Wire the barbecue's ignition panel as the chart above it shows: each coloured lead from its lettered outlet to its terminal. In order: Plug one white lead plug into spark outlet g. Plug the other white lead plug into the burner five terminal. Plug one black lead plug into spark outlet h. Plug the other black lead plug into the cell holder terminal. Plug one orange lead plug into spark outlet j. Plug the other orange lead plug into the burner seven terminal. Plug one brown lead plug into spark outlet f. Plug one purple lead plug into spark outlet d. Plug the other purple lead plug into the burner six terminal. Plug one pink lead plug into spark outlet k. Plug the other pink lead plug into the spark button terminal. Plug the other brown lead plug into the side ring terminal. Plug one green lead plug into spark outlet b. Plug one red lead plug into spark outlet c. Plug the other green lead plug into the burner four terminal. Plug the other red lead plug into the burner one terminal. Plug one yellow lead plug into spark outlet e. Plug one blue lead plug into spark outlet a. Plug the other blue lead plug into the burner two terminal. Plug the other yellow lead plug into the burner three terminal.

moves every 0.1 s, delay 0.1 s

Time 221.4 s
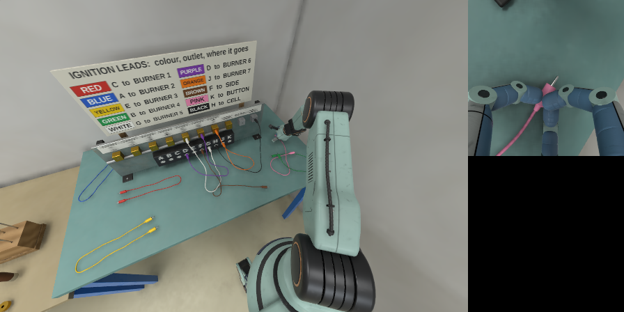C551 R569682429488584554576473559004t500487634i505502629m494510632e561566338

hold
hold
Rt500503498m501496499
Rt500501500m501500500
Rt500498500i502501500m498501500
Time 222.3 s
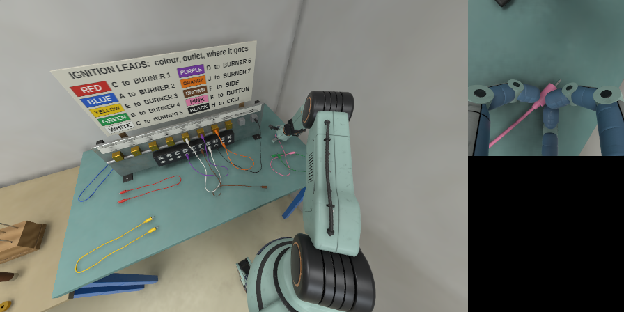C551 R569682429488584554576473559015t500482634i510505630m489512632e561566338

hold
Rt500499499i504502501m497499500
Ri503502501
hold
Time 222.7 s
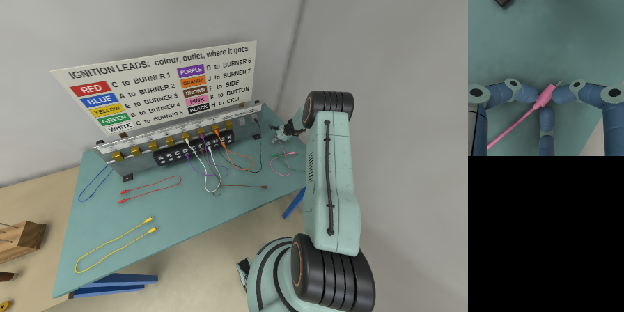C551 R569682429488584554576473559021t500481633i515509632m484510632e561566338

hold
R500498500t500499500i502501500m498500500
R500494500
R500488500t500499500
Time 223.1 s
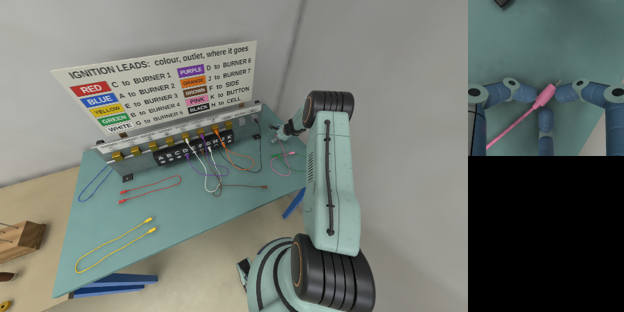C551 R569681430488583554576473559025t500480633i518510632m482510632e561565338

R500482499
R503477489499500500500
R507477470498501501500
R507480459497501502500
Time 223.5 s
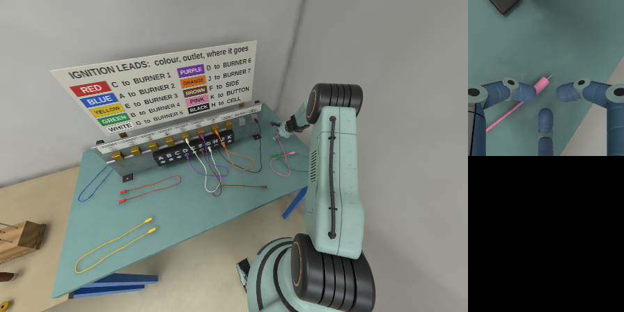C551 R570672424488584553577474559026t500479633i518511632m482510632e561555333

R504485458498500503500
R501489462499499502500
R500492465500498502500
R499494467
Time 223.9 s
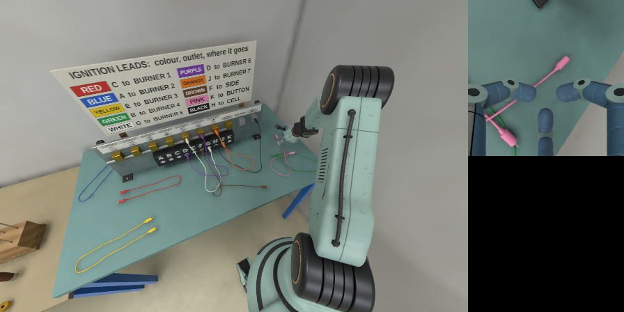C551 R571666407485584552577477560026t500479633i518511632m482510632e563543325

R497496469501499501500
R497497470502499500500
R497498471
R497500471501499499500
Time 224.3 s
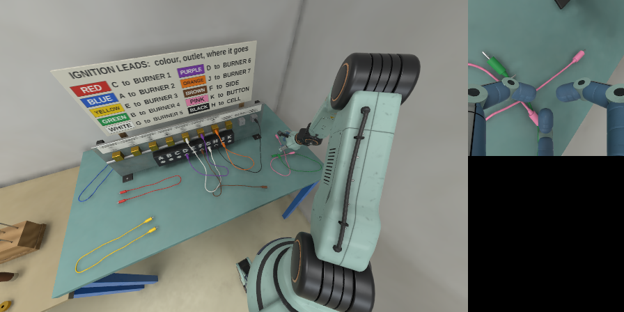C551 R570664394484583554576476560026t500479633i518511632m482510632e562537319

R497502472501499498500
R496505474501499497500
R496509474500499497500
R496514478499499498500
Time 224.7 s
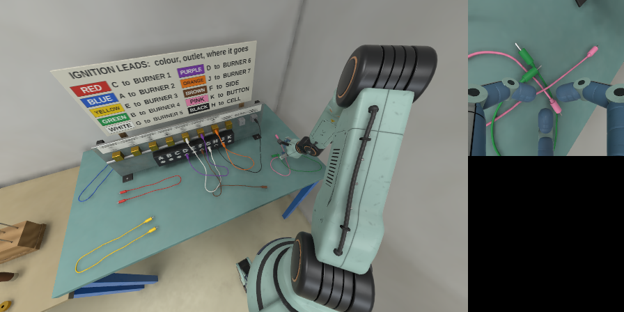C551 R569666382486583555574472561026t500479633i518511632m482510632e562534317

R498519486497500499500
R499518492
R499509497498500500500
hold
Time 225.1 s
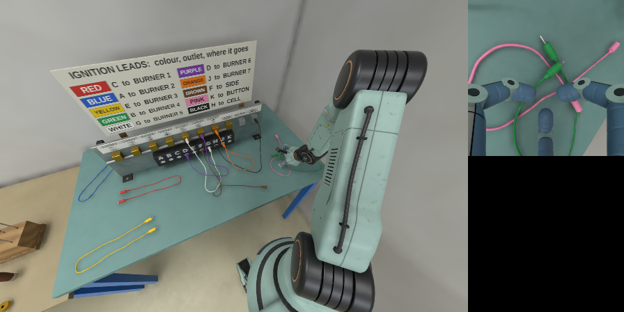C551 R568672378487584552574473562026t500479633i518511632m482510632e562537319

hold
hold
R496505515500498500500
R493511527500497500500
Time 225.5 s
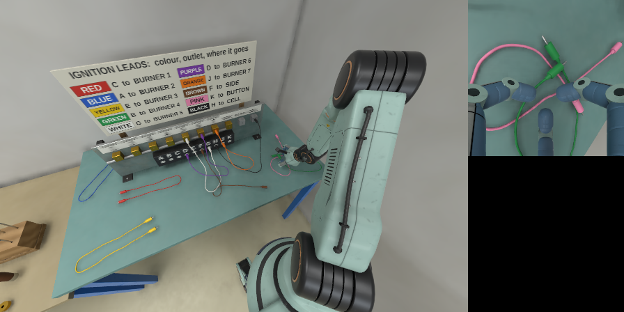C551 R567673380486584552573473563026t500479633i518511632m482510632e562538321

R493514526500497500500
R495513518500497500500
R497512509
R499510504
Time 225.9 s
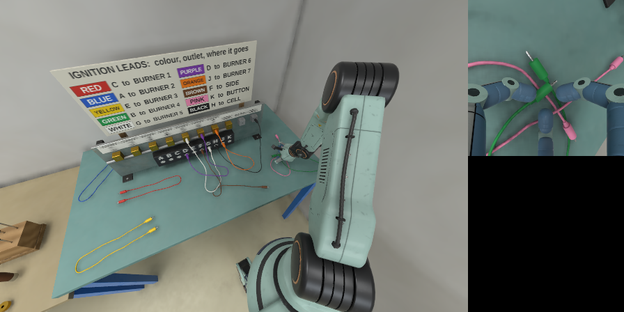C551 R565679388484585551571474566026t500479633i518511632m482510632e562545326

R500508502500500500500
R500506501t500501500m501500500
R500505500t500503499i497498499m503498499
R500503500t500505500i496498500m504498500
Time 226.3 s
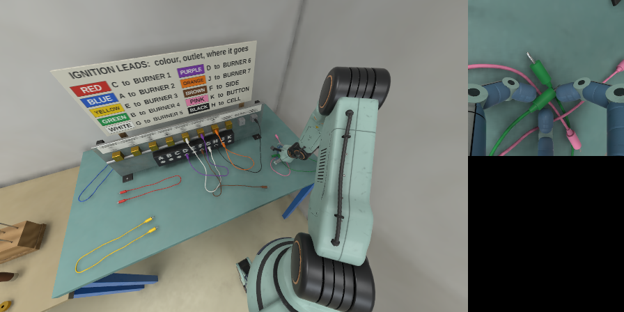C551 R565682389484585551571474566024t500480632i518510632m483510632e562547328

R500502500m504498500
R500502500t500504501i496498501m504498501
Rt500504500i496498500m504497500
Rt500504500i501500500m504497500
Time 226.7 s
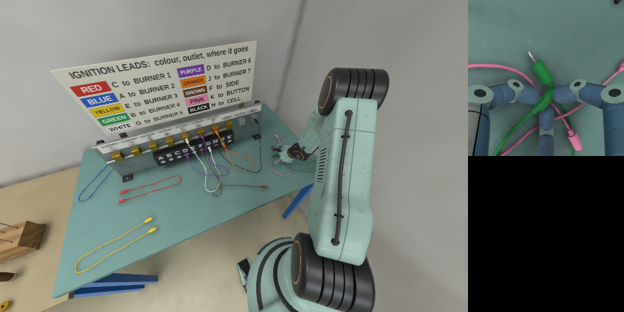C551 R565682389485585551571474566015t500485633i514508633m487509633e562548328

R500499500t500501499i497498499m502498499
R500496500t500504497i493496496m506495496
R500492500i492495496m507495495
R500489500t500505497i493496496m507494495
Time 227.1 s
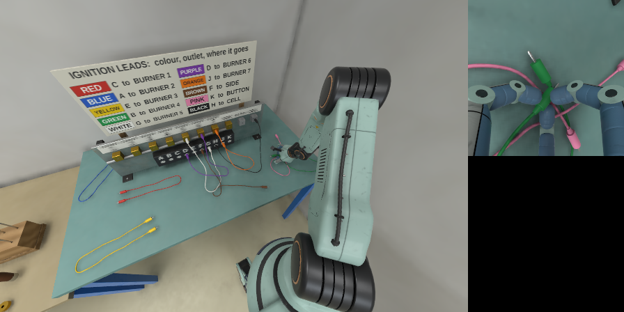C551 R565680389484585551571474566010t500486632i510506631m489508633e562546327

R500486500t500505497
R500484500
R500483500
R500484500
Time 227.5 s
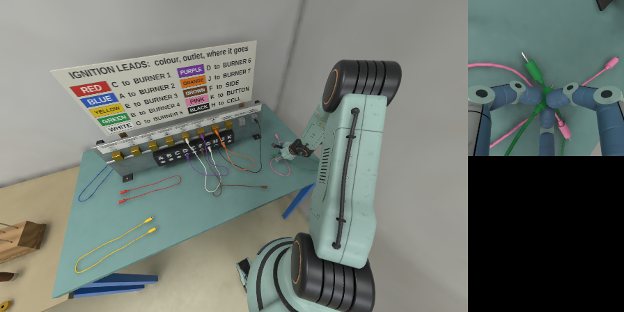C551 R565674389484585551571474566008t500486633i508504630m489508633e561541323

R500490499
hold
Rt500506496m507494494
hold
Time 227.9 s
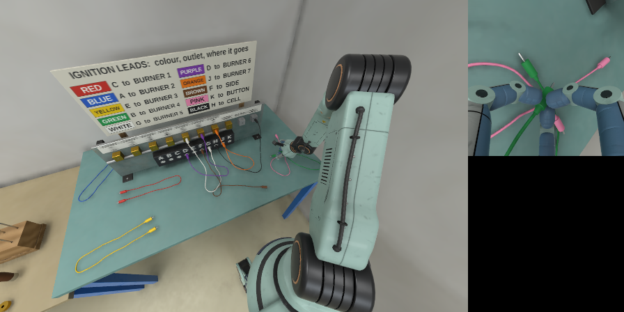C551 R565671389484585551571474566008t500486632i508504630m489508633e560539322

Ri497498498
R501499499
R506497490499501500500
R511494479498500499500
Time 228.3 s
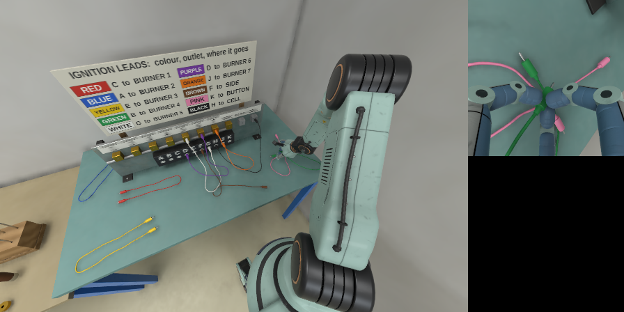C551 R566671387485585550571474565008t500487632i508504629m489508632e561538321

R515493469499491497500
R516495463500481496500
R513497465500476497500t500506496i496498498m508493493
R510499469500474497500t500507496m509493493
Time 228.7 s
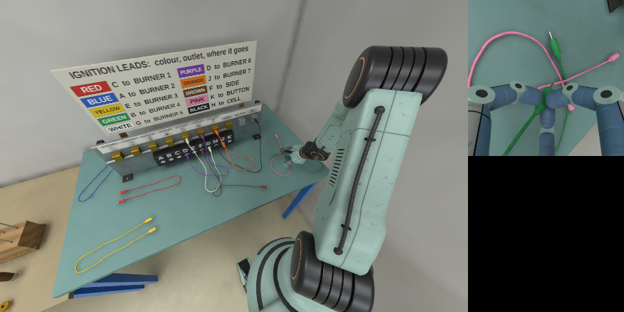C551 R572668373477586546553471580007t500487632i508504629m489508632e567534315

R506501473500473497500i495498497
R504502476500474498500
R502503478500474499500
R501503479500474499500
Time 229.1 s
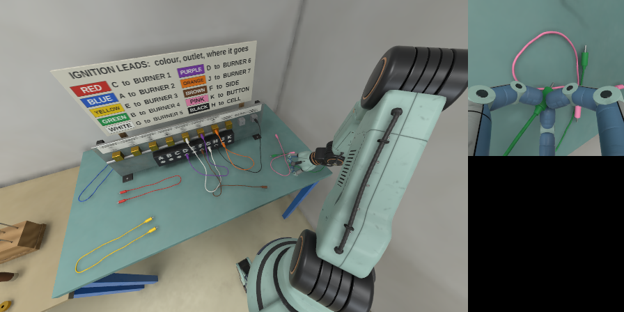C551 R573669362464586535518469593007t500487632i508504629m489508633e574534313

R499504480500474499500
R498504482499474500500
R497505483499474500500
R495505484499474500500
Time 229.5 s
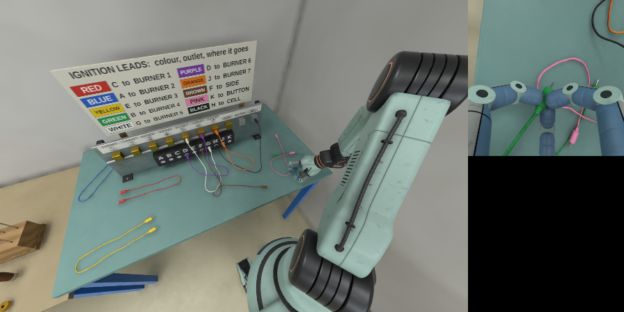C551 R572670353453586519480469593007t500487632i508504629m489508633e577537313

R493506485499474500500
R492508486498474501500
R490510486497474501500
R487512487497476502500
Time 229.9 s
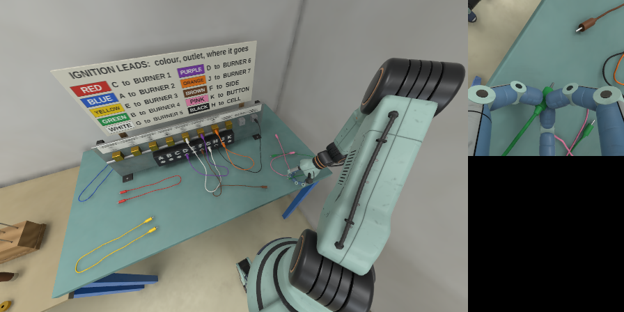C551 R569673346449586498446470579007t500487632i508504629m489508633e577541318

R484515488496483502500m509492492
R484516490496491502500
R490514494497496502500
R497511498
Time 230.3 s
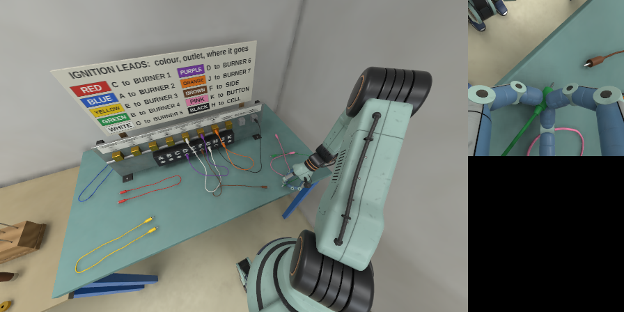C551 R563680341448584484434472570007t500487632i508504629m489508633e576547323

R500509500
R500507500
Ri497498501
R499502500
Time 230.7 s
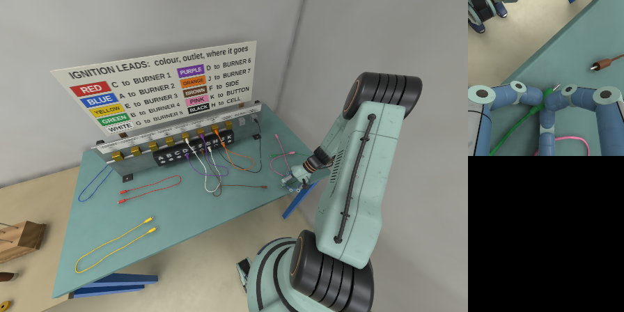C551 R563682341447584484434472570006t500487632i506504627m489508633e576549324

Rt500507495i499499502m510492491
hold
R500500500500500500500
Ri500500503
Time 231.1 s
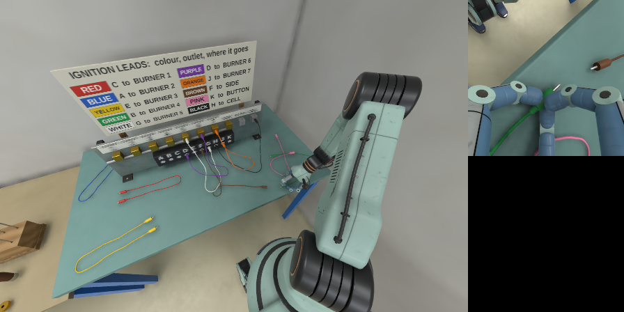C551 R563682341448584484434472570006t500487633i506504627m489508633e576549324

hold
hold
R500500500
hold
hold
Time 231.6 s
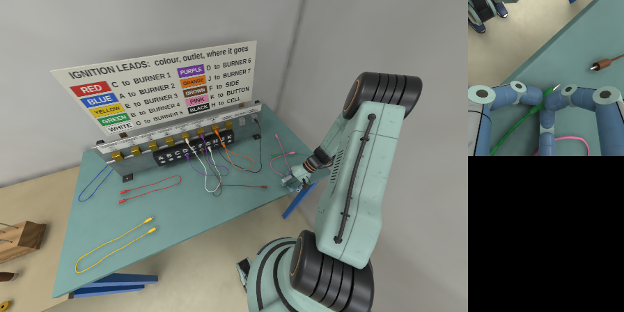C551 R563682341448584484434472570006t500487633i506504627m489508633e576549324

Ri501500504m510491490
hold
Rt500504498i500500502m505496496
Rt500499500i499500500m499500500
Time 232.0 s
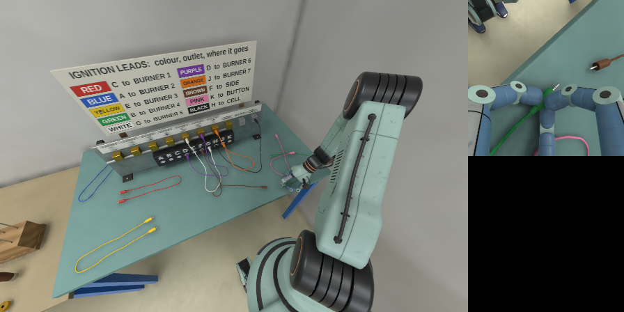C551 R563682341448584484434472570006t500487633i506504627m489508633e576549324

Rt500497500i502501500m498501500
Rt500495500i504502500m496502500
hold
hold
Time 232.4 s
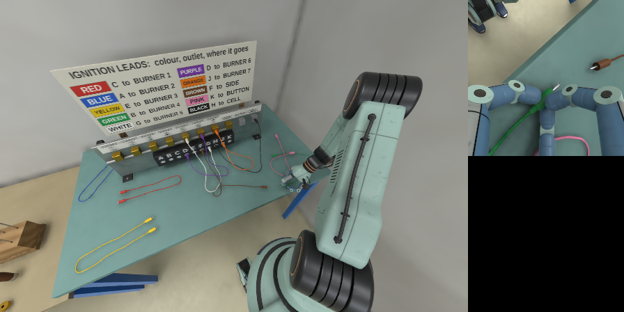C551 R563682341448584484434472570012t500484632i508505627m486510633e576549324

hold
hold
R500501500t500496501i504502503m498500500
R499502500i505503504
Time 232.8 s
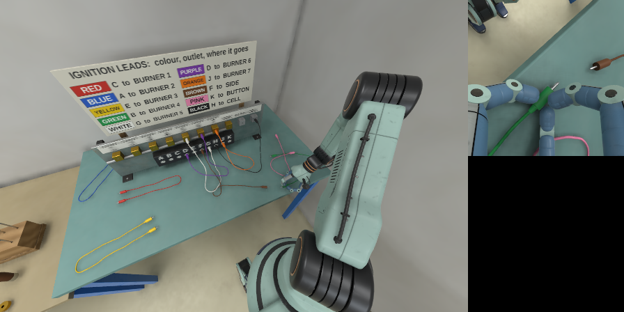C551 R563682341448584484434472570015t500483632i510506627m485510633e576548324

Ri506503504
Rt500496501
R500500499t500494501i504502502m498500500
R500496499t500493501m497500500
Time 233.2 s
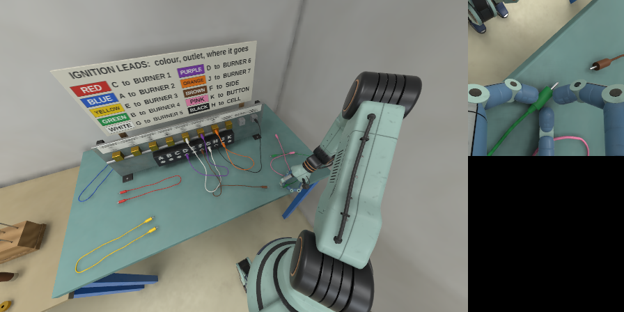C551 R563682341448584484434473570021t500481632i516509632m484510633e576548324

R500489499m498500500
R500480500t500500501
R502473509502505498500t500503500
R506469524505511494500
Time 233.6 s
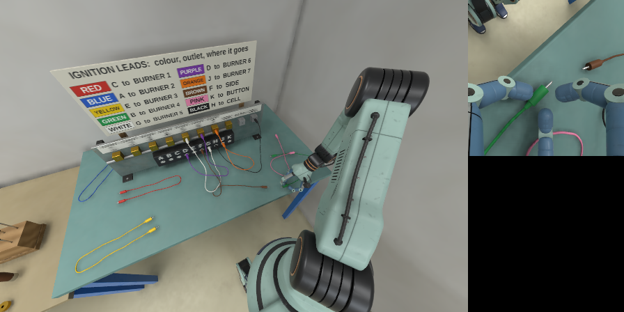C551 R563676341448584485435472570027t500476633i518510633m481510633e574542320

R507472535506517492500
R506480540504522493500t500501500
R506487542502526495500
R505491543502527496500
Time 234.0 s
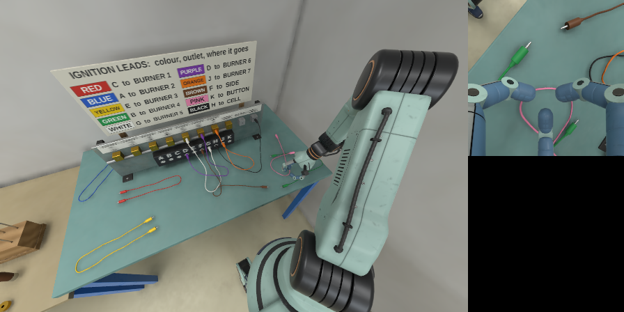C551 R566665357456590504454474585026t500479633i518510633m481510633e569535315

R504494543502527497500
R504495544503527499500
R504497544503527500500
R504498544502527501500
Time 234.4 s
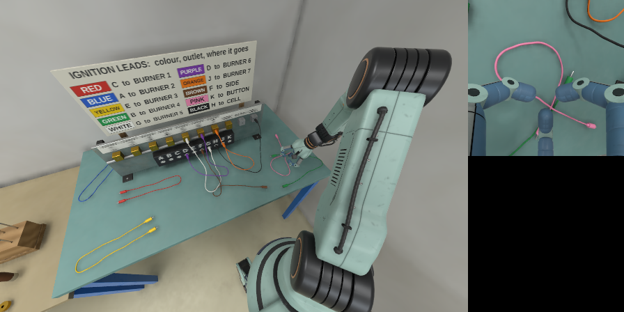C551 R568663377464591522489473596026t500479633i518510633m481510633e566536317

R504499544503527503500
R504501543503527504500
R504503543503527505500
R504504543503527505500
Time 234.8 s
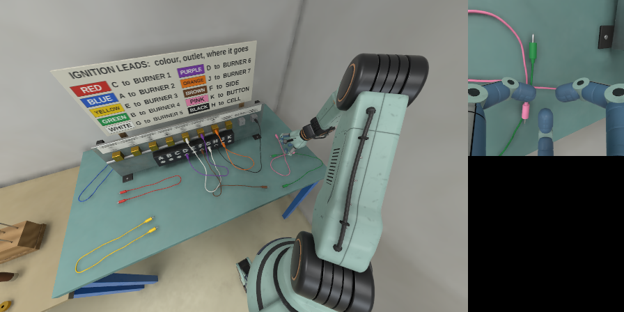C551 R570663396473589537529471591026t500479633i518510633m481510633e565541322

R504507542503527506500
R503511542503526507500
R503517535503520506500
R502521525502511504500
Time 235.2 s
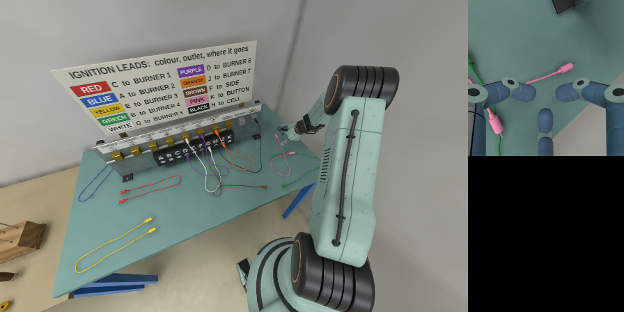C551 R572666414482585549564473572026t500479633i518510633m481510633e564550329

R501518514501505502500
hold
hold
R499501502
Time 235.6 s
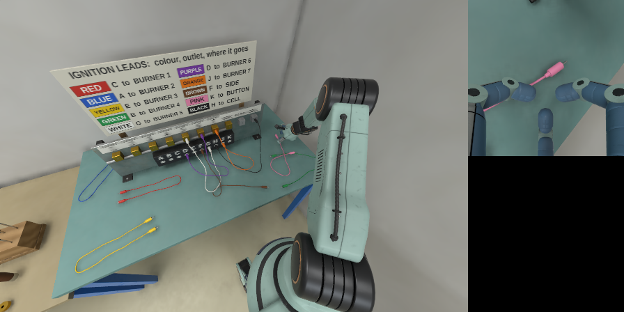C551 R573672419483584551569474567026t500479633i518510633m481510633e564554332

R495507515500499499500
R491512527499498499500
R491515527499498499500
R493515519500498499500
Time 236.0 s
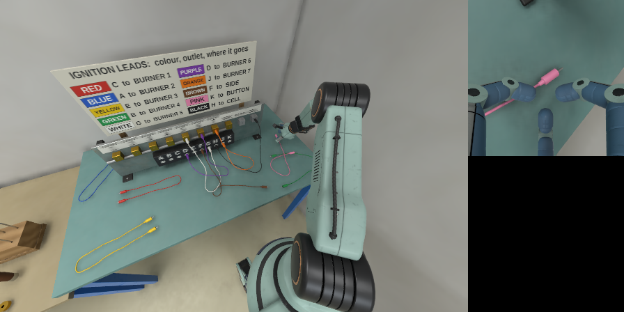C551 R570676427483585550568474569026t500479633i518510633m481510633e563562336

R496514510
R498512505
R500509503
R500507501i499500500m501500500
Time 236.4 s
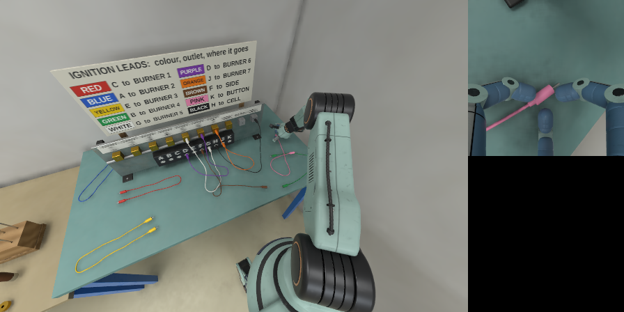C551 R568681431483585550567473569026t500479633i518510633m481510633e563568339

R500504500t500503499i496498498m504498498
R500503500t500505497i494496496m507497496
Rt500507496i491495494m509495494
R501503501t500506497i492495495m508495495
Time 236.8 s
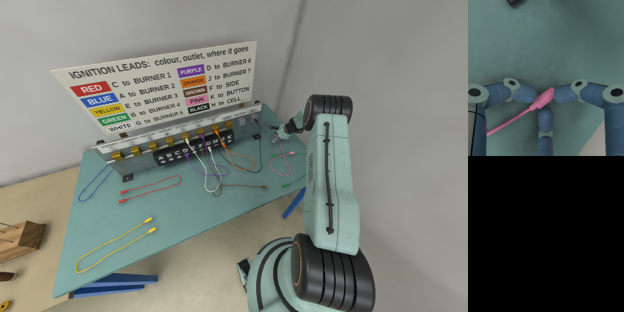C551 R569683431482585550567473570017t500483631i514508630m486508630e563569339

Rt500505498i494497497m506496497
hold
R500500501t500506498i498499500m504494498
R500497501t500507498i498499501
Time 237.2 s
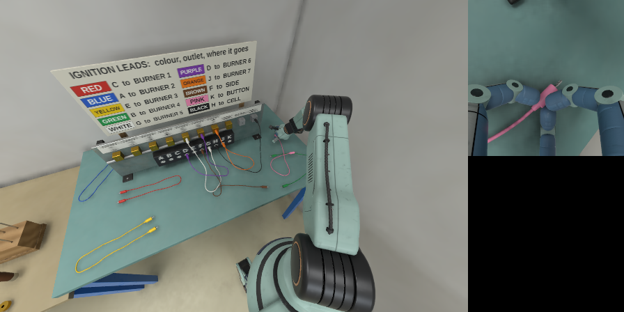C551 R569683431482585550567473569008t500484630i507504626m491509629e563569339

R500492500t500506498i499499502
R500488500t500504499i502501503m500495500
R500486500t500504497i501501501m501494498
R500485499t500505497m502493497
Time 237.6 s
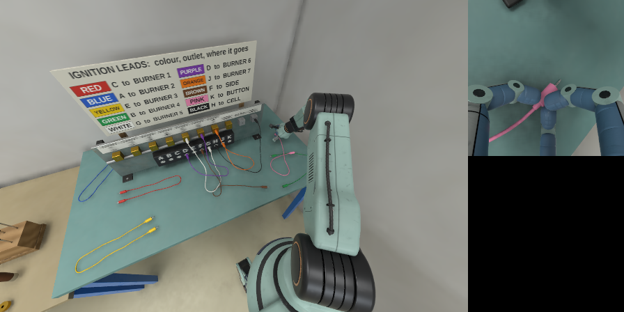C551 R569679431483585550567473569008t500485632i507504629m490509631e563566338

R500483499t500503497i502501501m500495498
R500484499t500503498
R501490500
R501496500
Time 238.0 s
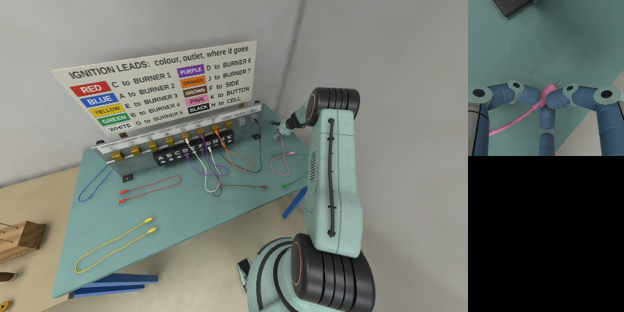C551 R569672431483585550567473569010t500485632i508505629m488508632e562562336

hold
hold
R498488500501500500500
R497474499502500499500
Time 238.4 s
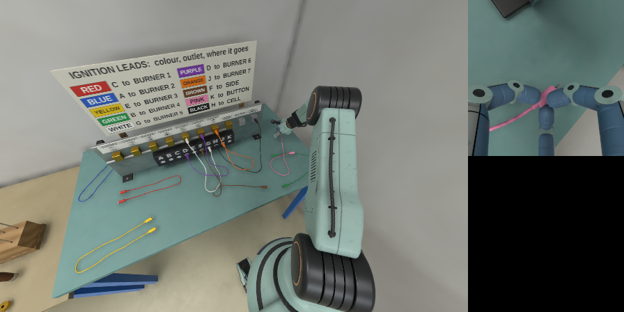C551 R569672431483585550567473569010t500485632i509505630m487508632e562560335

R493460492502502497500
R489453483502504494500
R485452474502505492500m503496497
R483456468502506492500t500504497i499499499m504495496
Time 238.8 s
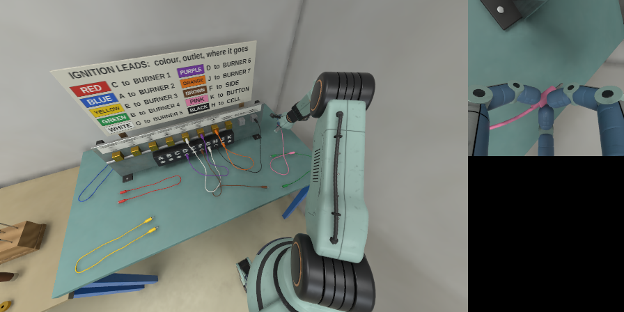C551 R565654426490584554567466566010t500485632i509505630m487507632e555542325

R480462464502505492500i498499499m505495496
R477468462503504493500t500505497i497498498m506494495
R475475463505503494500t500506496m507493494
R474482465506501496500i497499498m508493493
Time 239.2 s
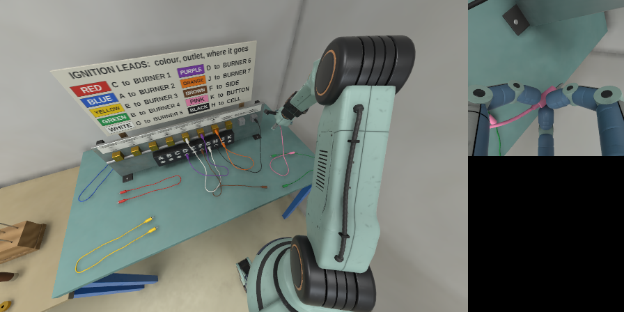C551 R557637411503581558567455559009t500485632i507504628m488507632e546526309

R472488468507499499500t500507495i498500499
R470493470507498501500t500506496i501501501m507493494
R467499474507496505500t500505497i503502504m505494496
R464504477506495507500
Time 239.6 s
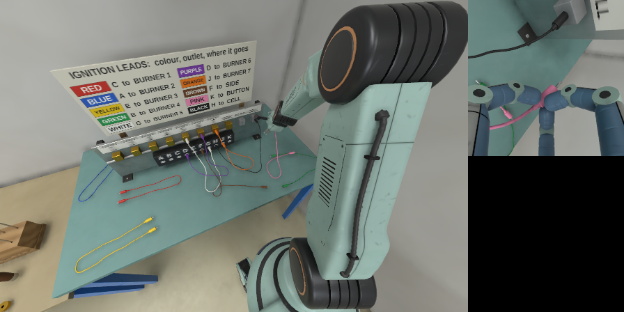C551 R544632398503574567566448554008t500485632i506504627m489508631e541519299

R461511480504494509500t500506496i501501502m505493495
R459517484502492511500i498499499m506492494
R457524490500491513500t500507495i497498497m507491493
R456532494499492514500
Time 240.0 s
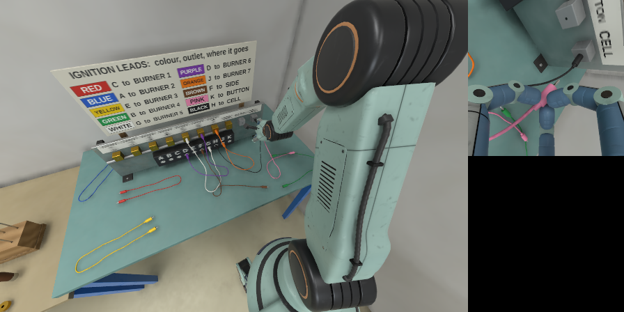C551 R526637390486570570567455558009t500485632i508505630m489508631e538521301

R458538501497492513500i498499499
R461541506496492510500i500500501
R464545510496493506500
R469545512496494503500
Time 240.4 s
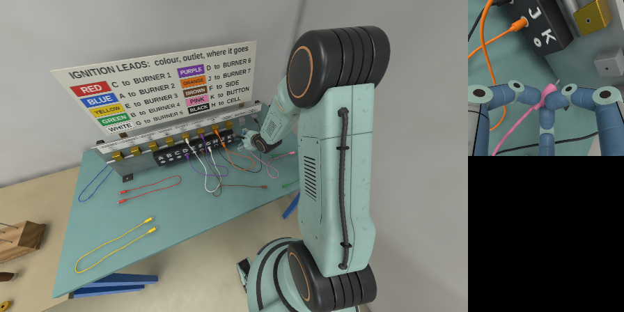C551 R508654390467569565567469567008t500485632i507504629m489508631e532533316

R477538512497496501500
R485528509498497500500
R493516505t500508496i496497497m509494494
Rt500507497i497498498m507494495
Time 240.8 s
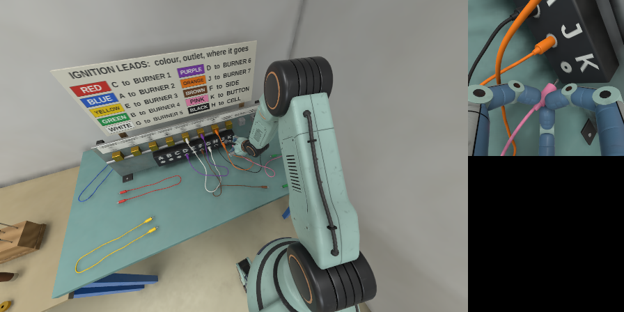C551 R499668394462571560563473572008t500485632i507504629m489508631e528543324

Rt500506497i498499499m506495496
Rt500506497m505494496
hold
Ri498499500
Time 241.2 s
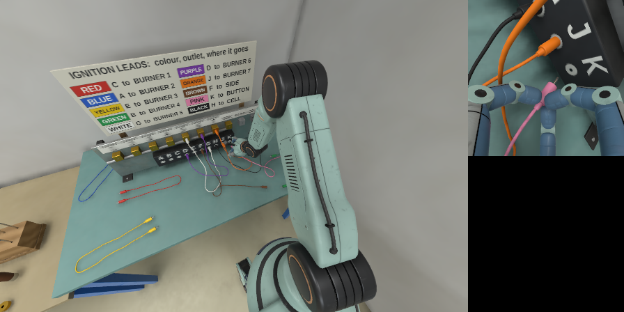C551 R498669395462571560563473572007t500486633i506504628m490509632e528543325

R501500501
hold
hold
hold
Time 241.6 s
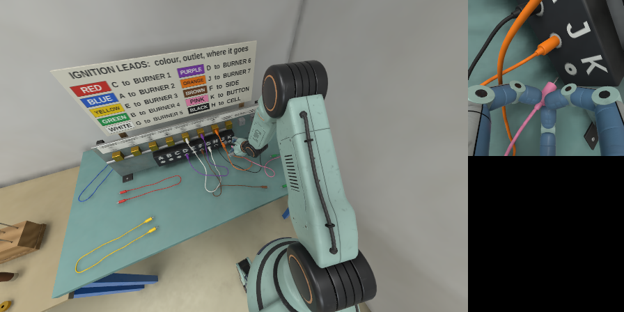C551 R499669395462571560563473572007t500486633i506504629m490509632e529543325

R498499502502504496500
R496498503504508493500
R494498502504509491500t500507496i497498499m506493495
R494498502504510491500i496498498m507492494
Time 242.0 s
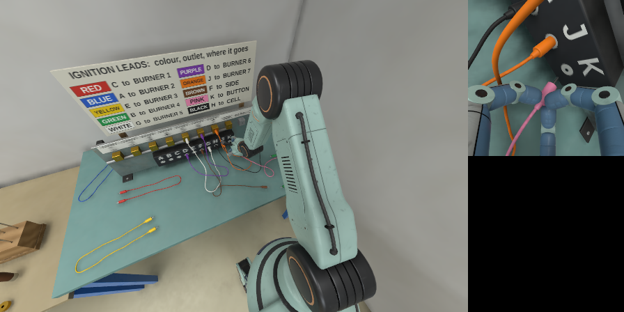C551 R498668396474571566567464565007t500486633i506504629m490509632e524543323

R494498502504510491500t500508495i495497497m508492493
R495498502504509491500t500509495m509491493
R497499501502506494500t500509494
R499500500501503498500i496498498
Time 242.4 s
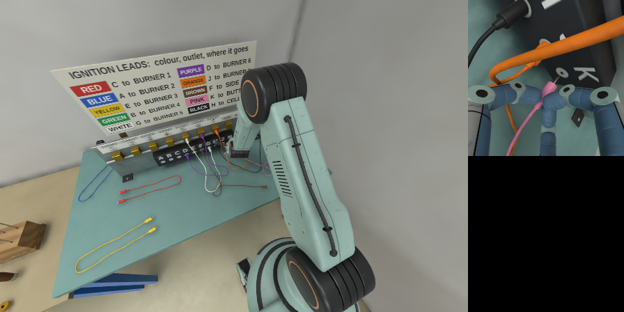C551 R497667397491570571569453555004t500486634i504502627m492509633e517543321

Rt500509494i498499500m507492493
Rt500508495i500500502m505492495
hold
hold
